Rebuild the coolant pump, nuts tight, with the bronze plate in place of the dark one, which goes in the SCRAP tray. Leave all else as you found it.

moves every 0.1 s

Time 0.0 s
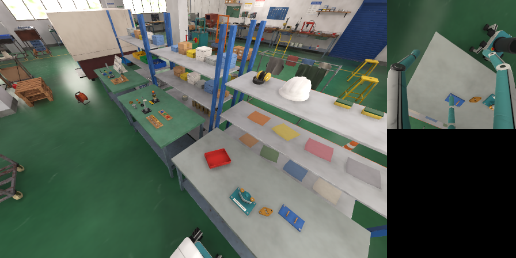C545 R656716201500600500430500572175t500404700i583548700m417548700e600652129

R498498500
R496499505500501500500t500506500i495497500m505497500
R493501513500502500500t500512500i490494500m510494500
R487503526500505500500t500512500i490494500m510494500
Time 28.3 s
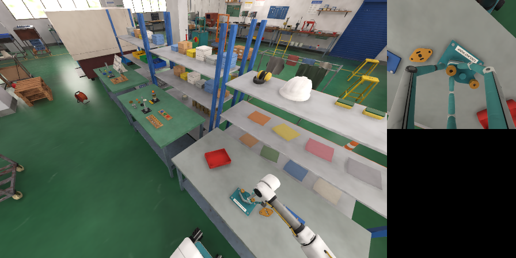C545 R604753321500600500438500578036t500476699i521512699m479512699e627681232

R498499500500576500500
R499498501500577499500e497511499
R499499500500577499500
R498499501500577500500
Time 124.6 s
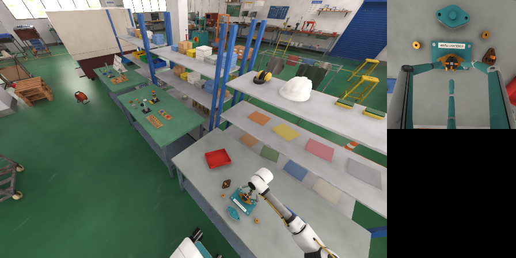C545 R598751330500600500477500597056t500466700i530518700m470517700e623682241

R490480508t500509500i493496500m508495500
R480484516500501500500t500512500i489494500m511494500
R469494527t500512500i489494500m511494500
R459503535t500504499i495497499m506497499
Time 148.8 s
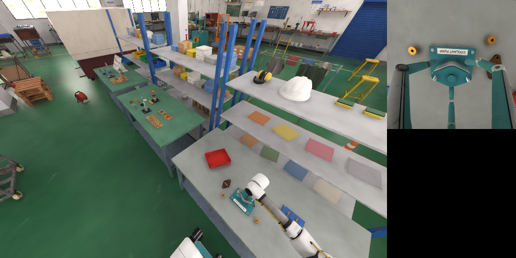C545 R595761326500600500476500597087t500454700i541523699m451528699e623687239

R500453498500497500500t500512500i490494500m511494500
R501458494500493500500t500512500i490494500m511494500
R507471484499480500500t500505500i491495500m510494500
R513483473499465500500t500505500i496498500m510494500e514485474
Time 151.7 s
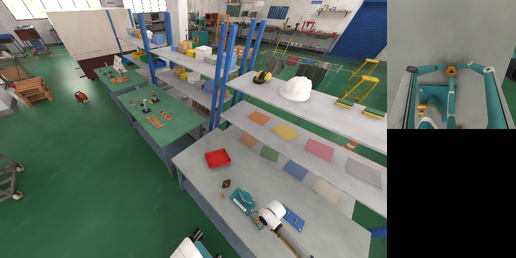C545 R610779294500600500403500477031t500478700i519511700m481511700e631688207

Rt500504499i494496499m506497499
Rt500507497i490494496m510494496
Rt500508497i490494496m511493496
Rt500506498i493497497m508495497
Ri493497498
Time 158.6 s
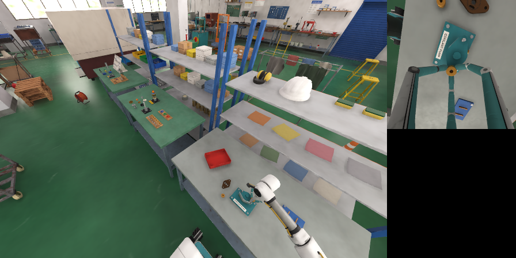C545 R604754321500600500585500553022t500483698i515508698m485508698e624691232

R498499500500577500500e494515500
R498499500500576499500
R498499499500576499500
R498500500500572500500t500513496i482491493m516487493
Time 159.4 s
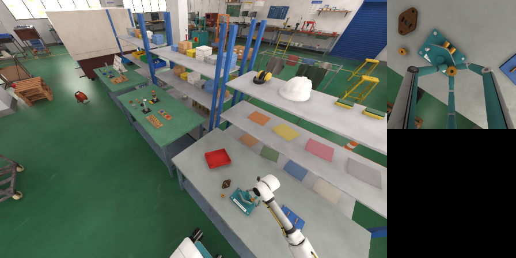C545 R604755321500600500584500445026t500481698i518510699m483509699e620699232

R499499500500433500500t500498500i501501500m498501500
R499499500500426500500
R499498500500424500500e508483498
R499499500500423500500t500499500i502501500m499501500
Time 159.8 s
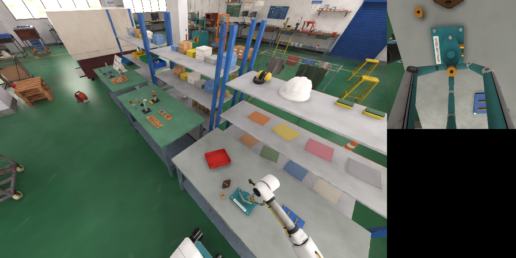C545 R604755321500600500597500526030t500479698i518510699m481510699e623694232

R499499500500423500500t500498500m498501500
R498499500500423500500t500498501i502501501e507483498
R498499500500423500500t500498501i501501501m499501501
R498498500500423500500
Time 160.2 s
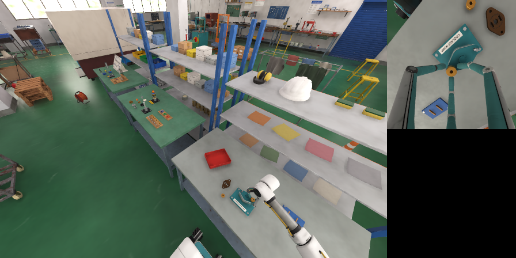C545 R604755321500600500541500591035t500476699i521512700m479512699e625688232

R499498500500424500500
R499499500500424500500
R499499500500424500500e504487498
R499499500500423500500
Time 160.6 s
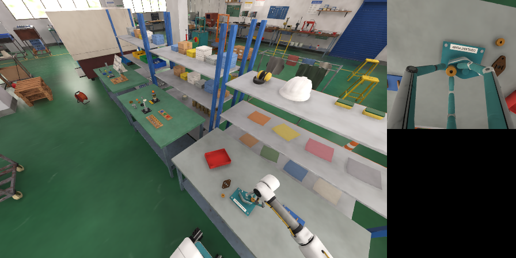C545 R604755321500600500456500590035t500476699i521512700m479512700e626685232

R499498500500423500500
R498499499500423500500
R498499500500423500500
R499499500500423500500e503488500
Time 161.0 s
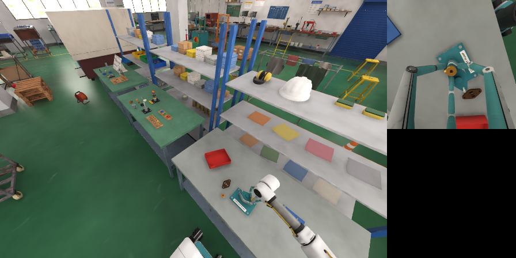C545 R604755321500600500402500522035t500476699i521512700m479512700e627681232

R498499500500423500500
R498499500500424500500
R498498500500424500500
R499499500500423500500
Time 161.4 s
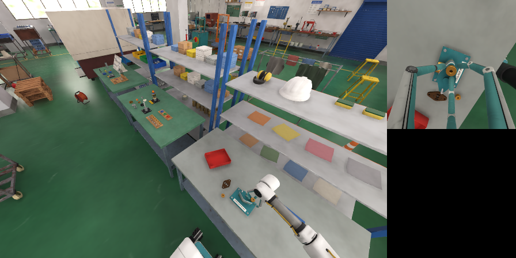C545 R604755321500600500421500439035t500476699i521512700m479512700e628677233

R499499500500423500500e502489500
R499499500501423500500t500502500i497498500m503498500
R498499500501423500500t500504500i495497500m505497500
R498498500501427500500t500504500i495497500m505497500
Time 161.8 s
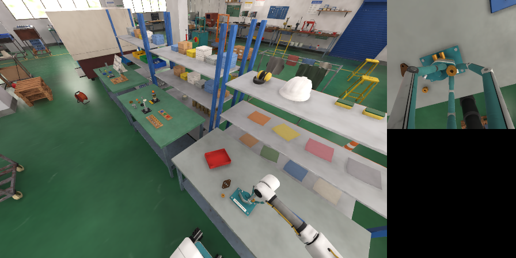C545 R604755321500600500498500400028t500479699i518510700m483510700e628674233

R498499500500448500500t500504500i495498500m505497500
R499499500500472500500t500504500i499500499
Rt500503499i494495498m506497498
Rt500511496i484488493m516492493
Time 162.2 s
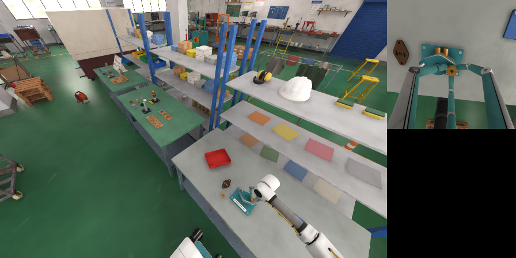C545 R604755321500600500532500405024t500481699i516510700m484508700e628673233

Rt500514495i480486492m521490491
hold
R498498500500513499500t500513496i482488493
R498498500500537500500e500502499
R498498500500559500500m519491493
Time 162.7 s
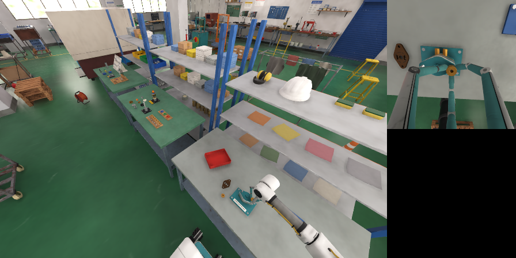C545 R604755321500600500519500402022t500482699i516509700m486509699e628674233

R499499500500572500500i480489492m518489493
R499499500499576500500
R499499500499578500500t500514495i478489491m519489492e499507499
R499499500500578500500m520489492
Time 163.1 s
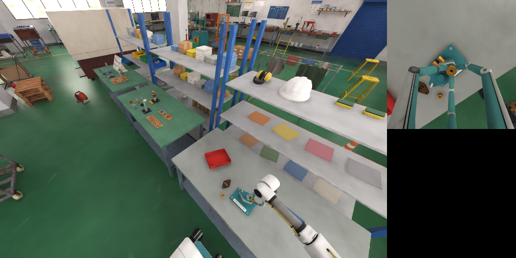C545 R604755321499600500439500421022t500482699i516509699m485508699e628676233

R499498500500578500500
R498498499500578500500t500515495i478488491m521488491
R498498500499578500500i477488491m522488491
R498499500499578500500i477487491e498509500
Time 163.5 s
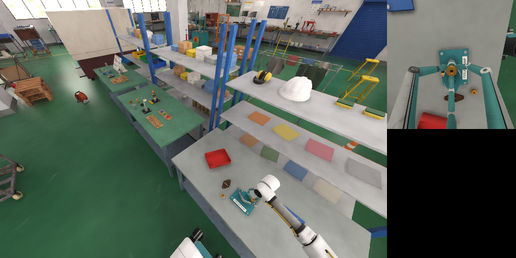C545 R604755321499600500400499499022t500482698i515509699m485508699e627680232

R498498499499577500500
R498498499500577500500
R498499499500578500500
R498499499500578500500t500518494i475486489m525486489e498511498
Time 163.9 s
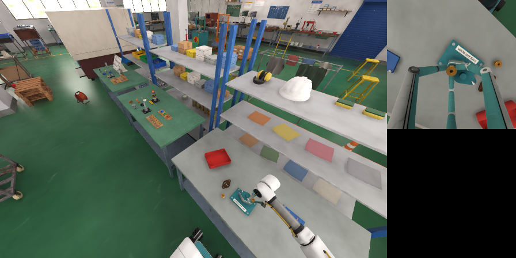C545 R604755321499600500428499570022t500482698i515509699m485508699e627683231

R498498500499578500500i473485488m526485488
R498498500499578500500
R498498500499578500500t500518494
R498499500500578499500
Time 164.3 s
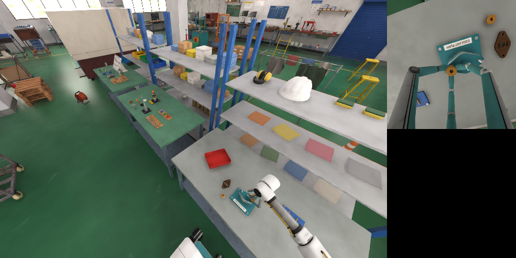C545 R604755321499600500521500598022t500482698i515509699m485508699e625687232

R498498500500577499500e496513498
R498499500500577500500
R498498500500578500500
R498499500500578500500e495515499
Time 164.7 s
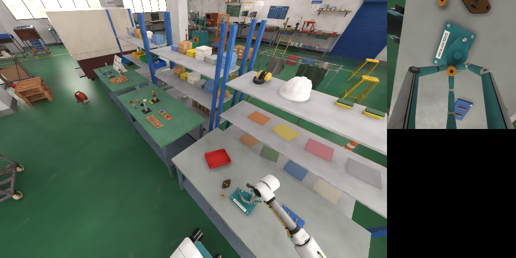C545 R604755321500600500589500545022t500482698i515509699m485508699e624692232

R498498500500578500500
R498498500500578500500
R498498500500578500500
R498499500500562500500t500509497i486492495m514493495e493513501
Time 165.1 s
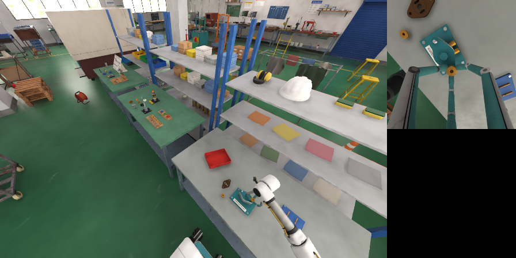C545 R604755321500600500591501458022t500483698i515509699m485508699e621698232

R498498500500535499500t500499500i500500501m500499500
R498498500500498499500i500501500m499500500
R498499500500464500500t500499500i501501500m499500500
R499499500500440500500t500498500i501501499m499501500
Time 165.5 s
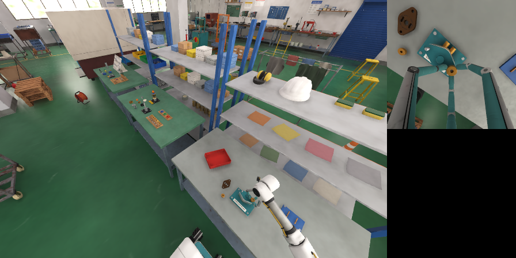C545 R604755321500600500583500445026t500481699i517511700m483509700e621699232

R499499500500428500500t500497500i502500500m498501500e509482498
R499499500500424500500t500498500i502501500m498502500
R499499500500424500500i502501500
R499499500500424500500t500499501i502501500m498502500
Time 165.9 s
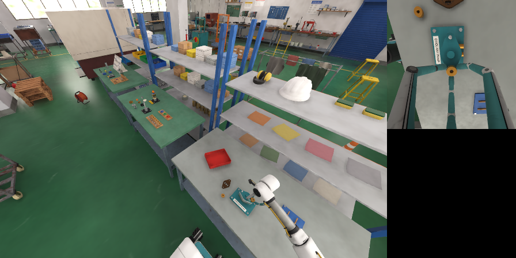C545 R604755321500600500597500526031t500478699i519512700m481511700e623693232

R499499500500423500500t500498501
R499498500500423500500e506484499
R498498500500423500500t500499500
R499499500500424500500
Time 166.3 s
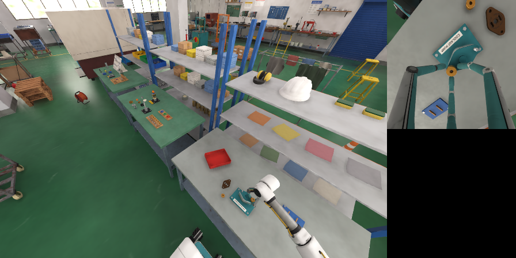C545 R604755321500600500541500591035t500476700i520512700m479512700e625688232

R499499500500423500500
R499499500500423500500e505485498
R499499500500423500500
R498498500500424500500
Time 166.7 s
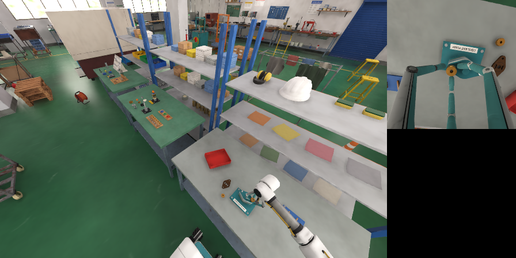C545 R604755321500600500455500590035t500476699i520512700m479512700e627683232

R498498500500424500500
R498498500500423500500
R499499500500423500500
R498499500500423500500e503488499
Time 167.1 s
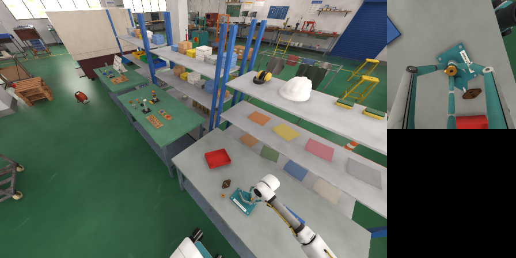C545 R604755321500600500403500522035t500476699i520512700m479512700e627680232

R498499500501423500500
R499498500501423500500
R499499500500424500500
R499498500500424500500
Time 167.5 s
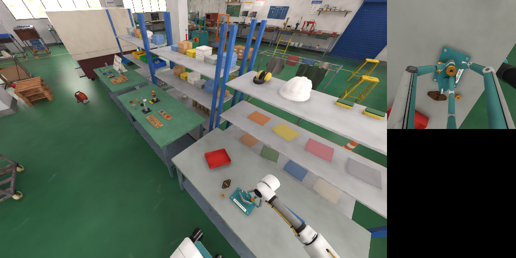C545 R604755321500600500421500439035t500476699i520512700m479512700e628677233

R498499500500424500500e501491502
R498499500500423500500t500505500i495497500m505497500
R498499500501423500500
R499498500501436500500t500505500i495497500m505497500
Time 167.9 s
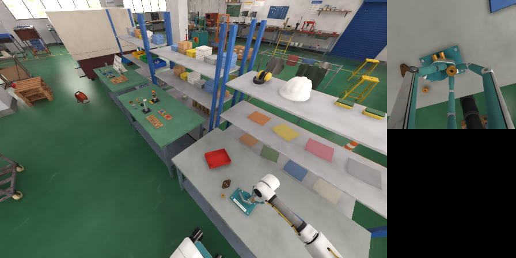C545 R604755321500600500497500400027t500480699i517510700m483510700e628674233

R499499500500460500500t500501500i498498499m502499499
Rt500508498i489493496m511494496
Rt500516494i480488491m521489491
Rt500520492i475484488m527485488
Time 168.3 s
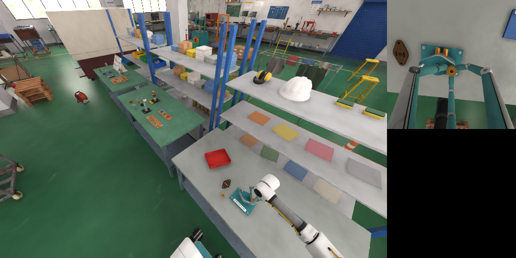C545 R604755321500600499532500405023t500482699i515510699m484509699e628673233

Ri475484489
R498498500501504500500
R498498500500525500500e501500497
R498498500500549500500t500518494
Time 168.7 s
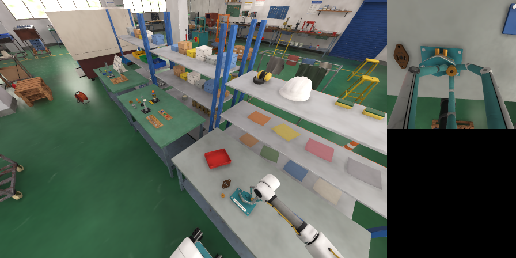C545 R604755321500600500518500402022t500483698i515509699m485509699e628673233

R498498500500567500500
R498498500500574499500i474487489m525484489
R499498500500577499500e499508499
R499498500500578500500
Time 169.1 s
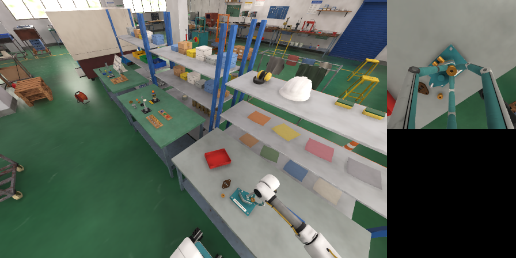C545 R604755321500600500439500421022t500483698i516509699m486510699e628676233

R499499500500578500500
R499499500500578500500i473487489m523483489e499508498
R498498500499578500500
R498498500500578500500
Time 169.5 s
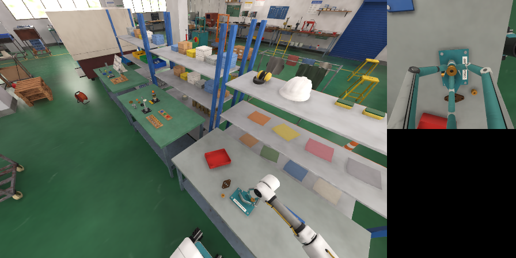C545 R604755321500600500400500499022t500483698i515509699m485509699e628679232

R498499500500578500500
R498498500500577500500e498511499
R498499500500577500500
R498498500499578500500
